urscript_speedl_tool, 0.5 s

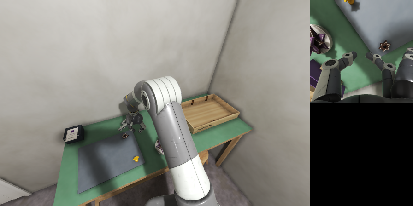R -135 723 569, 1 100 -1, -97 1 23, 24, tips 0 -25 176, 30 123 158, 0 23 178, -30 124 157. Base. Camera 854, 0 63 78, 100 0 0

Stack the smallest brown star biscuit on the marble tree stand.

speedl(in_tool([-0.008, 0.192, 0.098, 0.00, 0.00, 0.02]), a=5)
rq_move(216)
set_thumb([0.000, 0.000, 0.000])
set_index([0.000, 0.000, 0.000])
set_middle([0.000, 0.000, 0.000])
set_ring([0.000, 0.000, 0.000])
set_base([0.000, 0.000, 0.000])
